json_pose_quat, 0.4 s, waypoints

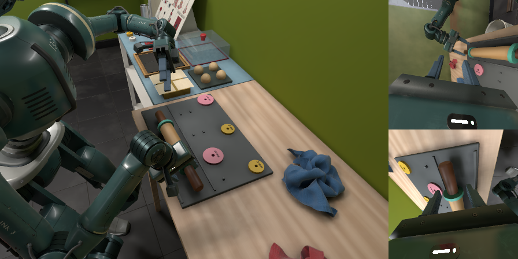R 452 -36 71, 31 39 -87, -75 -47 -47, 60. L 366 158 236, 18 -91 -37, 9 39 -92, 44. Base. Camera 530 -461 655, -9 71 -70, 99 13 1
{"right": {"position": [0.452, -0.036, 0.071], "rotation": [0.253, -0.856, 0.449, -0.046], "gripper": 0.060}, "left": {"position": [0.366, 0.158, 0.236], "rotation": [0.101, -0.016, 0.827, -0.553], "gripper": 0.044}, "base": [0.000, 0.000, 0.000]}

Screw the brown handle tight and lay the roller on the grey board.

{"right": {"position": [0.446, -0.045, 0.132], "rotation": [0.253, -0.856, 0.449, -0.044]}}
